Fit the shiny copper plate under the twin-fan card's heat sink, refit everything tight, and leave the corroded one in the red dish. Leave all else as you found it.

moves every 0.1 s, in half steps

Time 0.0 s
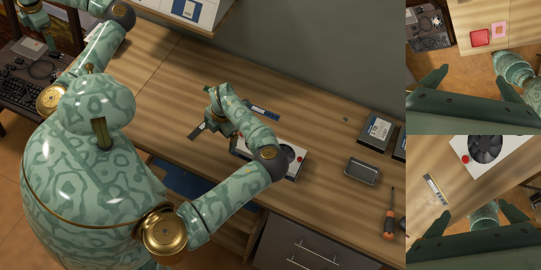C556 R522822461500600499563499423110e548750396 L377774525500600500564500423110e446733508

hold
R498500500
R496498500500502502500
R490498502502506506500
R482498501504510510500e502496496 L498498498
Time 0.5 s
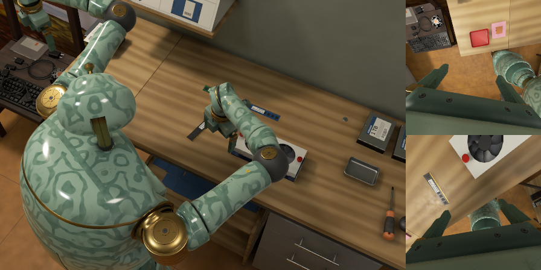C556 R521822462498600500561501421110e549751396 L377774525500600499564500423110e446733508

R474496503504514514500e500492500
R468494507505518518500e502494496
R460494509505522524500e504498494
R456488510505526528500e504496494
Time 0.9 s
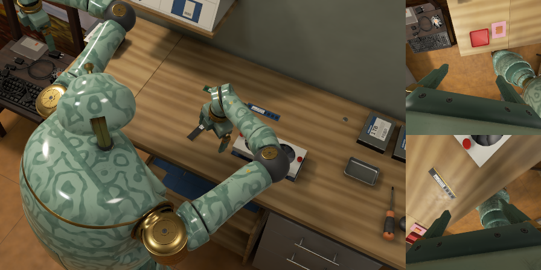C556 R514821463485599504549511414110e549749395 L377774525500600499564500423110e446733508

R450484512503532532500e504496494
R443476516503538536500e504494492
R441470520503542540500e506492488
R441462524500548546500e506494490
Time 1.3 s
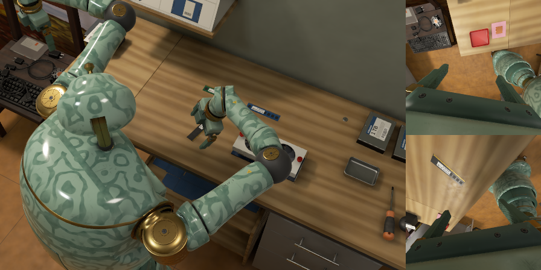C556 R502816466462591513519522404110e550748394 L377774525500600499564500423110e446733508

R443456530496554550500e506496490
R447446536492560556500e506496490
R457438541488564560500e506498490
R466432545486568564500e509494484
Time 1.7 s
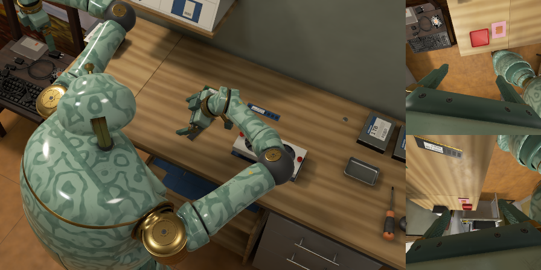C556 R491806474438573530469513406110e551746392 L377774525500600499564500423110e446733508

R480428551482572567500e506492488
R496428556475576571500e506494488
R516430559471580575500e509494484
R536436557469582577500e509494484
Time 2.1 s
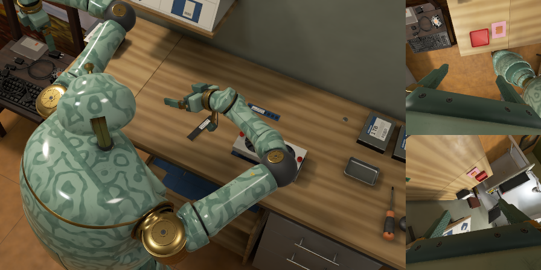C556 R489790486433547558427469440110e552744389 L377774525500600499564500423110e446733508

R554446554467584581500e509496484
R570460550465584583500e506494486
R585478539465584583500
R599494527463588583500
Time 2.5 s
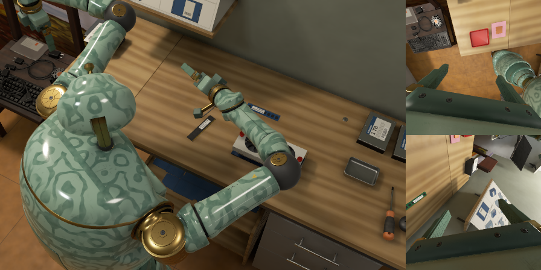C556 R504782497455531584443418501110e554742386 L377774525500600499564500423110e446733508

R610510512463590583500
R616522498463590581500
R619530482467592579500
R621536464469596577500e507494484
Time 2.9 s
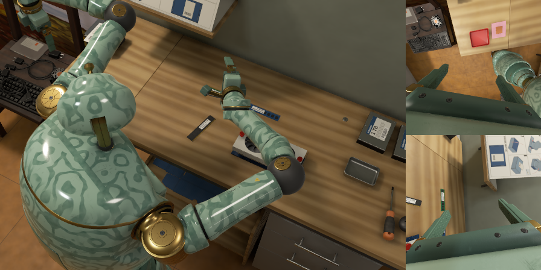C556 R529786498495542591516411542110e555741383 L377774525500600499564500423110e446733508

R616542448471596573500
R610540436476594569500
R601538423478594565500e511504474
R587534415480592561500e511506474
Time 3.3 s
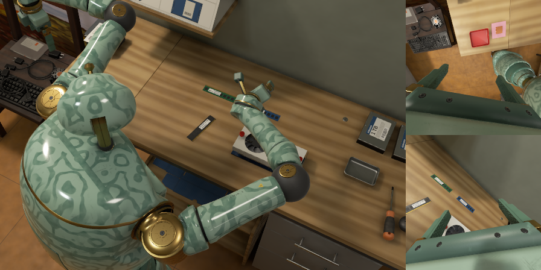C556 R553795485527565571582445519110e558741378 L377774525500600499564500423110e446733508

R571530408480588557500e509504478
R555524406480584553500e509504476
R541520407480580549500e509508476
R525514413480572543500e507506480
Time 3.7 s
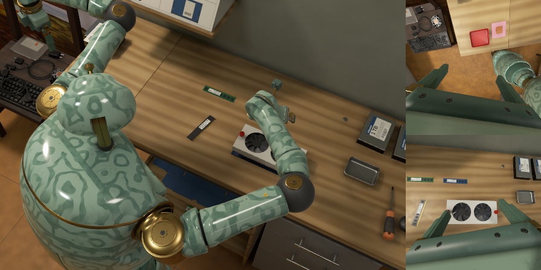C556 R566801465531586540593482467110e560742372 L377774525500600499564500423110e446733508

R515508418481564539500e507506478
R505504424483556537500e507506478
R500500434483548531500e505504482
R498496442483542527500e502500486
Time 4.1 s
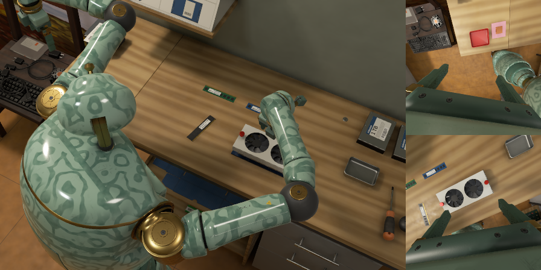C556 R568802449518597517573498432110e561744367 L377774525500600499564500423110e446733508

R494494448485536525500e504506486
R493492458487528520500e502502488
R495494466489522516500e502502490
R495492474492518514500e502504494
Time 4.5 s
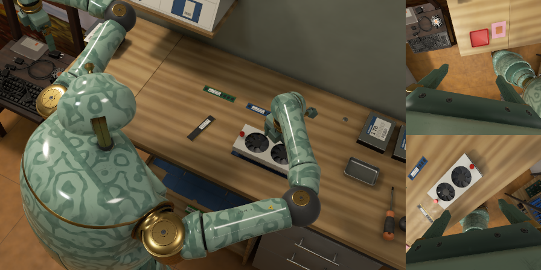C556 R567800439505600504555501417110e562744364 L377774525500600500564500423110e446733508

R495494478494514510500e502504494
R496494486496508506500e500500496
hold
R498500498498502502500
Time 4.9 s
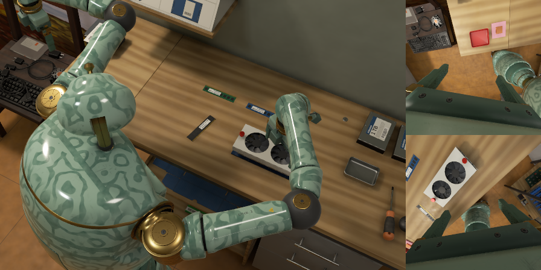C556 R566799436500600500549500413110e562745363 L377774525500600500564500423110e446733508

hold
R500498500500500500500
R500498498
hold
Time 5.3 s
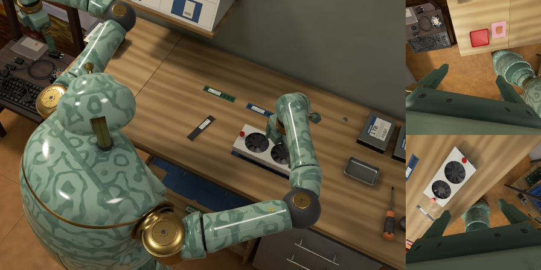C556 R566799436500600500549500413110e562744363 L377774525500600499564500423110e446733508

L500500498
L500504494496500500500
L500506488492500500500
L501508484490500498500
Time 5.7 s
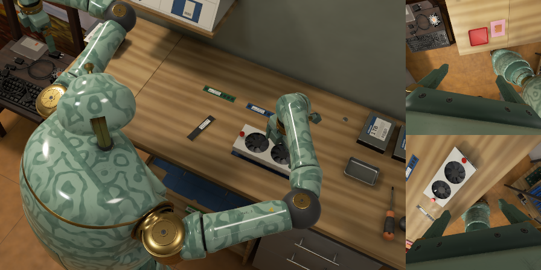C556 R566800436500600500549500413110e562744363 L377775524500600497564497423110e446733508

L501510480488500498500
L501512476484500497500e498514506
L501514470480500497500
L501514466478502497500
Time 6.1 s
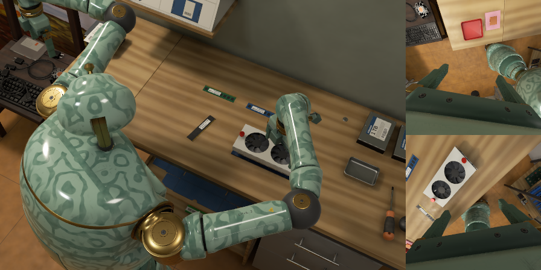C556 R566800436500600500549500413110e562745363 L378778519502599485563487424110e446735509

L501514462474502497500e498510504
L503514458472500497500e498518506
L504512454468500495500e496520508
L504510450466500495500e494518508
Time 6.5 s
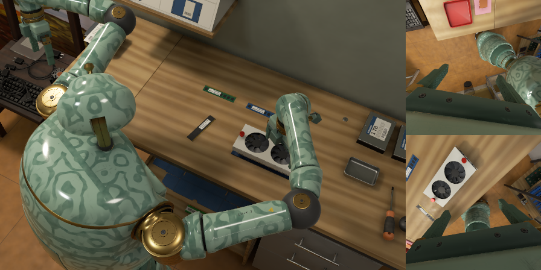C556 R566800436500600500549500413110e562745363 L379781510505593465562469428110e445738510

L502506446464500495500e496516506
L502502444460500495500e496516506
L502498444458500493500e494520508
L504492444454500492500e494522508
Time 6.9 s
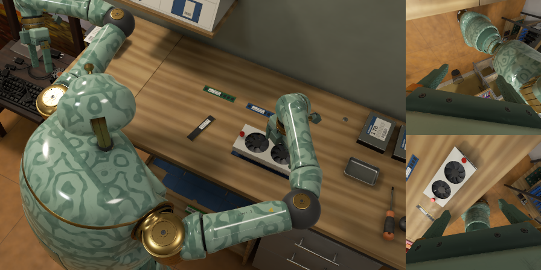C556 R566800436500600500549500413110e562745363 L380782498510579439560447440110e444742511

L504486444452500492500e496522506
L502480444450498492500e492524508
L502474448448498492500e490524508
L502468454446498492500e494526506
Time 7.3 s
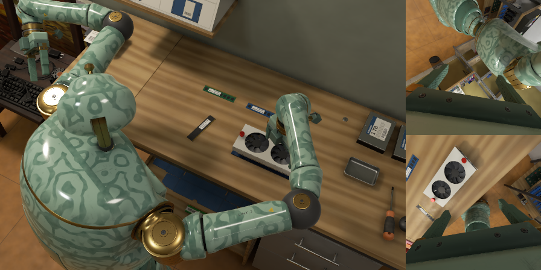C556 R566799436500600500549500413110e562745363 L381777486514550415556425465110e443748513

L499462462444498492500e494530506
L499456466442498492500e488532508
L497452476440498492500e490530506
L494448486438498492500e488530506
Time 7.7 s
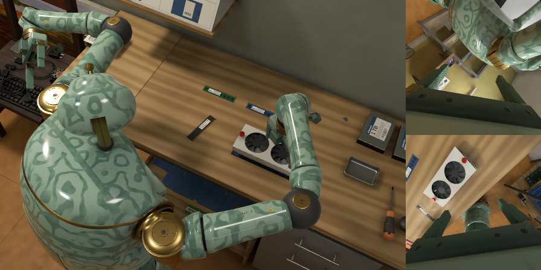C556 R566800436500600500549500413110e562745363 L381768479518509402551414501110e441754514

L492446496436498492500e486532506
L490448508436498492500e486532506
L487450520434498492500e486534504
L485454531434500494500e484536503
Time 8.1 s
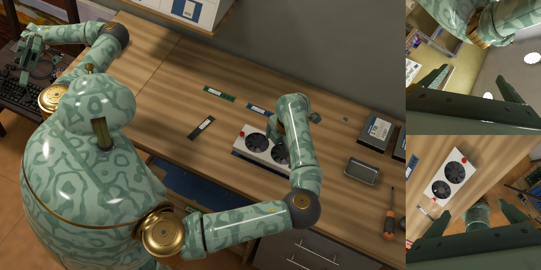C556 R566800436500600500549500413110e562745363 L379757481518461410544421543110e438761515

L480456543432500498500e482538503
L476456553430500504500e476544503
L476450559427502517500e466554501
L484434557428506546500e448570500
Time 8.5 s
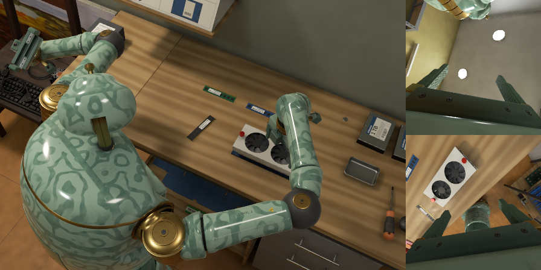C556 R566799436500600500549500413110e562745363 L374747492520422441547455576110e432771515

L509414540441512574500e430576498
L545404520457518593500e424570493
L578412505467524599500e424556489
L602430498468530601500e426548487
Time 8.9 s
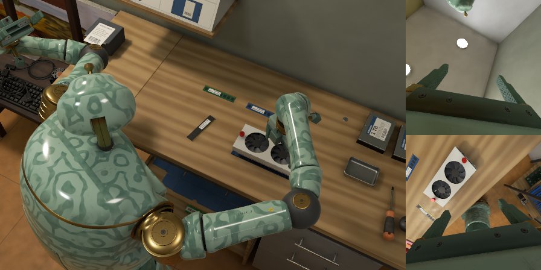C556 R566799436500600500549500413110e562745363 L382728498565433464563521575110e416785514

L618456498467532599500e429540483
L632482501460532601500e431534482
L638510499454530602500e431528482
L640540493450530604500e431524480
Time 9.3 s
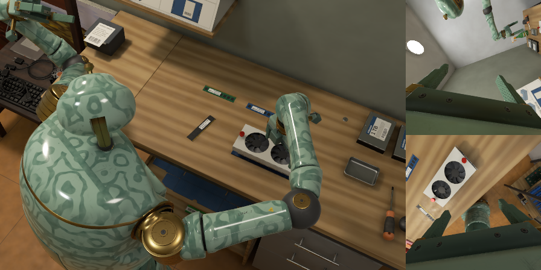C556 R566800436500600500549500413110e562745363 L410723499589482459538581546110e401793510

L639568487446528606500e431518478
L627594478446526606500e433512478
L609614466446526602500e435506478
L592622451451530590500e435500478
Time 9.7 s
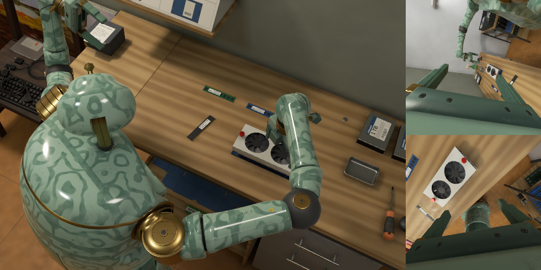C556 R566800436500600500549500413110e562745363 L438742495574527439470595506110e387796505

L574608437462538561500e437488482
L560564430476542509500e444476490
L552506438483534461500e458470497
L550460458484518429500e468468501
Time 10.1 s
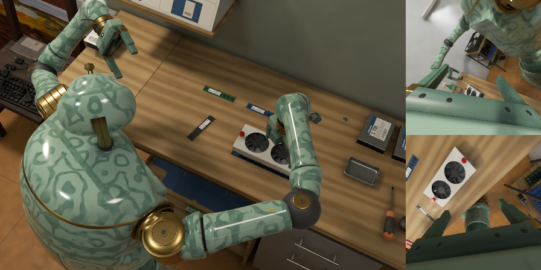C556 R566800436500600500549500413110e562745363 L452757482550522416459591500110e376791503

L551432478485502417500e476466505
L554420500487486415500e482468507
L559418520487470421500e482470505
L563424538484456431500e484468505
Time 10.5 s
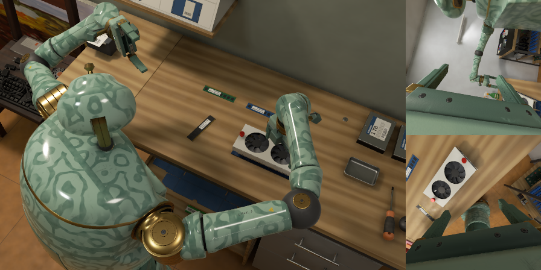C556 R566800436500600500549500413110e562745363 L464741482558484420518598494110e372783505

L568440556486444445500e484468503
L573464575489434462500e486470504
L575490589493428478500e488468504
L573518597498426494500e490470504
